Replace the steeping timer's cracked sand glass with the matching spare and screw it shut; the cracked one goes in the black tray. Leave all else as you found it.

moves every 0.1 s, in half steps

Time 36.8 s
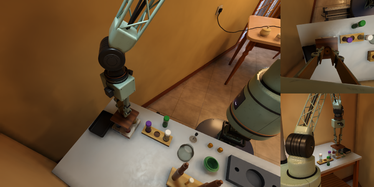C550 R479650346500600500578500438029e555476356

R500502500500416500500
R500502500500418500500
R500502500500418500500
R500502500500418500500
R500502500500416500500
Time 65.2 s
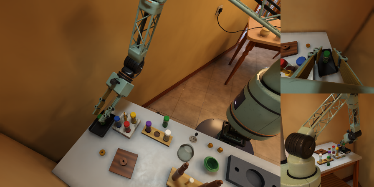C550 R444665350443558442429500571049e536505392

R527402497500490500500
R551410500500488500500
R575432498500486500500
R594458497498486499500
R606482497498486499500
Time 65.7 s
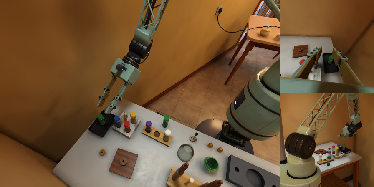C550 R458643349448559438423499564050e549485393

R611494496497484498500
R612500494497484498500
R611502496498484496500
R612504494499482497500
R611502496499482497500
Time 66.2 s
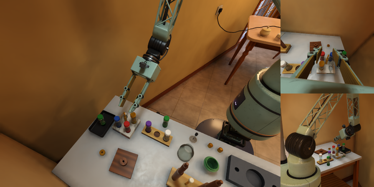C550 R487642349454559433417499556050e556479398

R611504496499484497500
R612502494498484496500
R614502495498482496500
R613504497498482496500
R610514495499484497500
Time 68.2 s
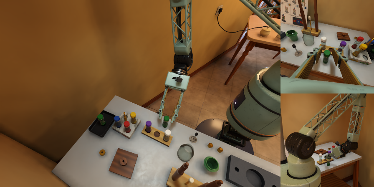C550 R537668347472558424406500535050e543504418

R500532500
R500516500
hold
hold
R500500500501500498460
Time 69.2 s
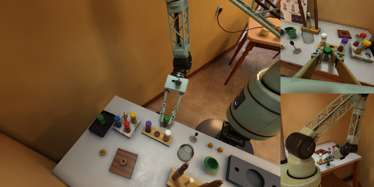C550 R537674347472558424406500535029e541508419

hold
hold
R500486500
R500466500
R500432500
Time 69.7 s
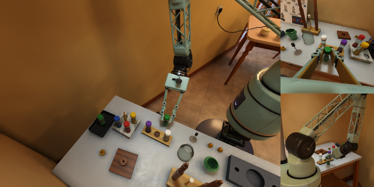C550 R537669347472559424406500535029e543505418

R498406499500498500500
R495390501500496500500
R485390503498494499500
R461400507497494501500
R433416512497494501500
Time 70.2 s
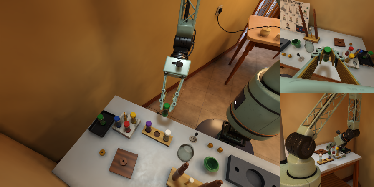C550 R532642349474560424405500532029e561476410

R408444515497494501500
R392470518496496502500
R384490520496498502500
R383498522498500503500
R383502522500500504500
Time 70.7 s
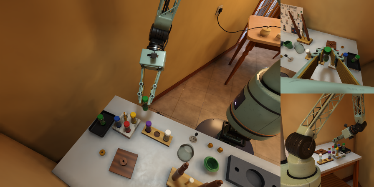C550 R504636353480559422403502526029e561475407

R384504520500500504500
R386508521
R391514520500502504500
R415526515
R444534509500502504500
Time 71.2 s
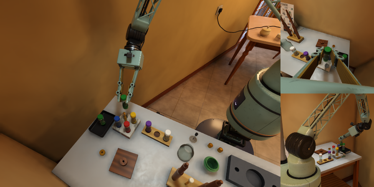C550 R478640358482559422403502523029e551486407

R472524504
R492510502
hold
hold
hold
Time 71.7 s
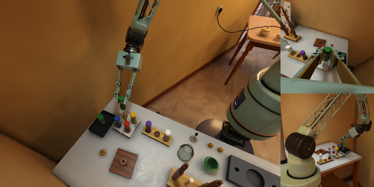C550 R476642358480559422403500525029e549490408

hold
R497524501
R499550502
R498572499
R500574500
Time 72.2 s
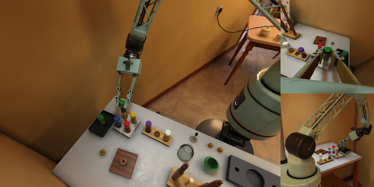C550 R476651358481559421403500524029e545496409

R499574502
R501568503
R500550500
R501534498
R501524498
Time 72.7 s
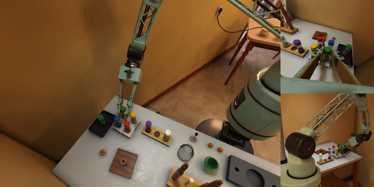C550 R476666358480559421403500524029e538508411

R500520500
R500512500
hold
hold
R500502500500500500514
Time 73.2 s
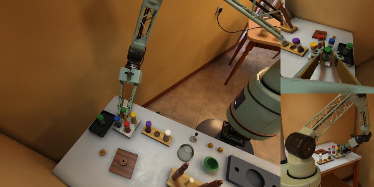C550 R476668358480559421403500525029e537510411

hold
hold
R500500500
hold
hold
R500472500
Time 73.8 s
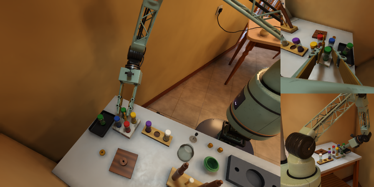C550 R476669358480559421403500524043e537511411

R500440500500502500511
R501412494500506500500
R501406482500512500500
R503410455500516500500
R504422430500518500500
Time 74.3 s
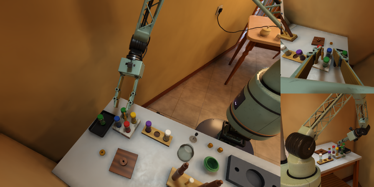C550 R476648354473559424405499533054e547492406

R503450407498520499500
R505472396498522499500
R506490390500522500500
R506496387500522500500
R506502387500522500500
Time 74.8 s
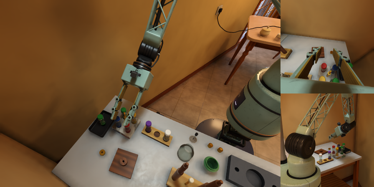C550 R478641327459559431414500551054e552480382

R506504390497524501500
R508512391499524502500
R505528396500522500500
R505556412500522500500
R503582435499522502500
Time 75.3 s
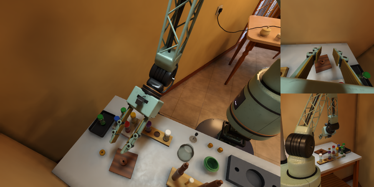C550 R480647301446559440426500567054e551482354

R502598462499520502500
R498602483499518502500
R500588496500516500500
R500566500500512500500
R502534501
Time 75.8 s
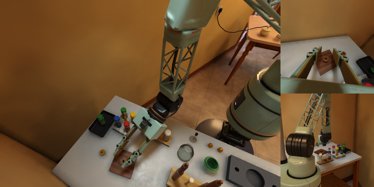C550 R480670295438559448436501577054e539502340

hold
hold
R499500502
hold
hold
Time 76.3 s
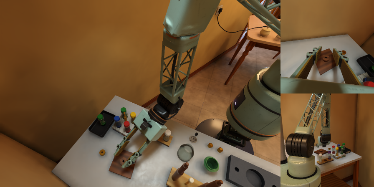C550 R480671295437559449437500578054e539503340

hold
R501516498
R501532498
R501544498
R500540500
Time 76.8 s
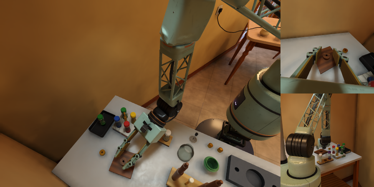C550 R480678295437559449437500578054e536509339

R500536500
R499528502
R502514501
hold
hold
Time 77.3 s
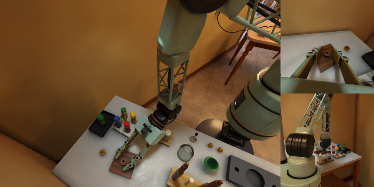C550 R480682295437559449437500578054e533515338

R500500500500500500460
R500500500500500500460
R499500502500500500460
hold
R500500500500500500460
R500500500500500500490
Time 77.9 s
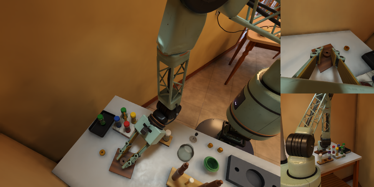C550 R480682295437559449437500578035e533514339

R500500500500500500490
R500500500500500500490
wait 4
R500488500
R500472500
R500438500500502500500
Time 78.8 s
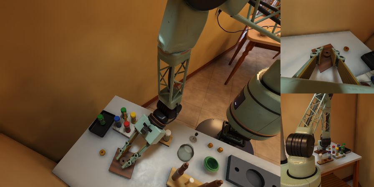C550 R480680295437559449437500578034e534512339

R500408500500506500500
R500388500503508499500
R500384500503508499500
R499386509500508500500
R501388522499508502500
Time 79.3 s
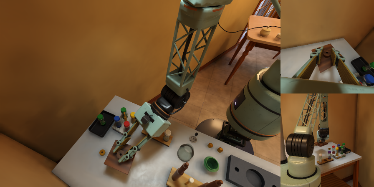C550 R480653296434559454442500582034e551486339

R499402548499508502500
R499424576500508500500
R500454599500508500500
R499478608499508502500
R498496615499508502500
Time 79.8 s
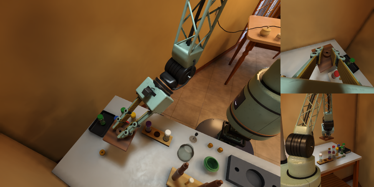C550 R480636316431559458448500586034e561470355

R500500616499508502500
R501506614500508500500
R502514608500508500500
R500524583501508498500
R499532553
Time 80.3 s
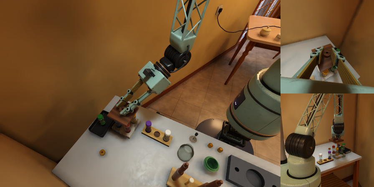C550 R480638342429558461453501588034e558472376

R499522522
R500508507
hold
hold
hold
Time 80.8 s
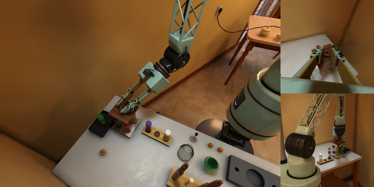C550 R480641347428559463454500589034e556474377

R498514499
R498530499
R498542499
R502540501499502502500
R502540501
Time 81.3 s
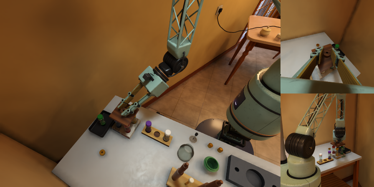C550 R480649347428559463455500589034e550481378

R500538500
R500530500
R500522500
hold
R500504500
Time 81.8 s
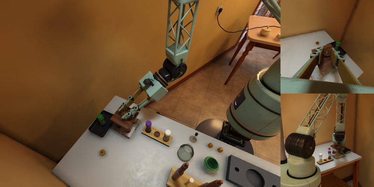C550 R480655347427558463455500589034e545488378

hold
hold
R500502500501500498517
hold
hold
hold
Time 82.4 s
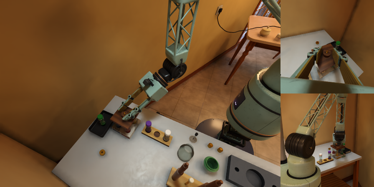C550 R480656347428559464455500589050e545488377

hold
hold
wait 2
R500478500
R498458496499496502494
R484448477494482503500
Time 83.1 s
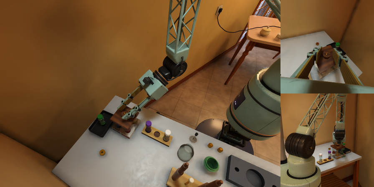C550 R480653347428559463455500589052e548484378

R465456454487466502500
R454470443486454501500
R455482441490448501500
R455496441496446502500
R457500442502444504500
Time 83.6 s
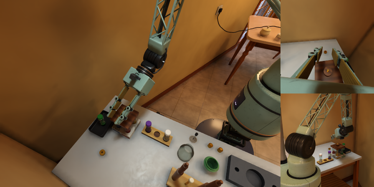C550 R471644334444555438428505570046e548485384

R458500445510442503500
R460502446516444505500
R460502449522446506500
R462504450528448507500
R462510450534450509500
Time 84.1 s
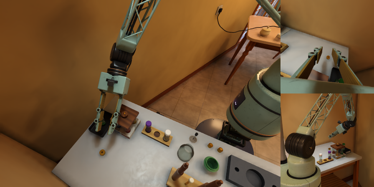C550 R459645319481565426402495521046e542492377

R464518451538452511500
R466528455542456511500
R469542461547460511500
R474550466548462512500
R482560475550462510500
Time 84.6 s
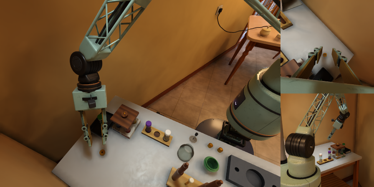C550 R451652309500585448403488480046e538500357

R489570484551464511500
R493576491553466512500
R500578496551468511500
R501568498543474509500
R503552499533482508500
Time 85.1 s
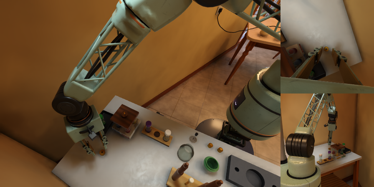C550 R449671306503600491416498446046e535512335

R502528501519490507500
hold
hold
hold
hold
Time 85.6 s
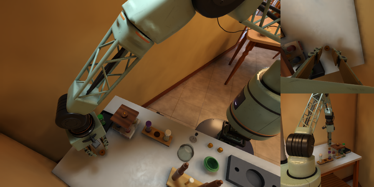C550 R449675306500600500419500442046e535514331

hold
R502516501
R503534499
R502546501
R500542500
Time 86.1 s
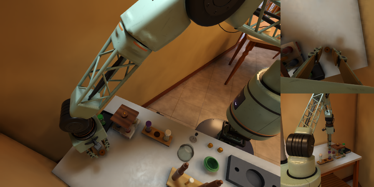C550 R449682306500600500419500442046e534517330

R500534500
R500526500
R500512500
R500504500
hold
R500500500500500500460
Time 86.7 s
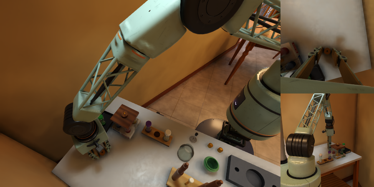C550 R449686306500600500419500442046e532521330

R500500500500500500460
R500500500500500500460
hold
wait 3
R500500500500500500460
hold
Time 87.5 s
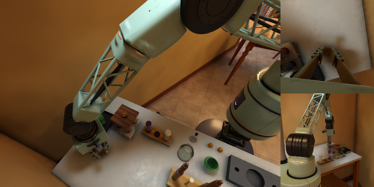C550 R449686306500600500419500442028e532521330

hold
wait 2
R500490500
R500472500500496500500
R500436500500480500500
R500406500500462500500
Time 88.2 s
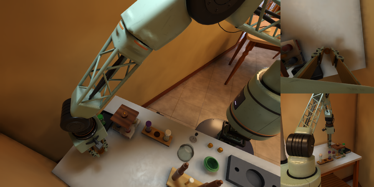C550 R449678306499600500425499434028e534517330

R504388505501450498500
R511390513501444498500
R522398529501440498500
R536408549501436498500
R551432567501434498500
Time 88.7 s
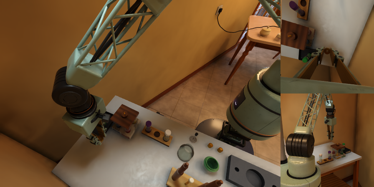C550 R455651314498600500469499405028e545495336

R561454582502434497500
R566474590502436497500
R568484591503438495500
R569488592503442495500
R567488588503446495500
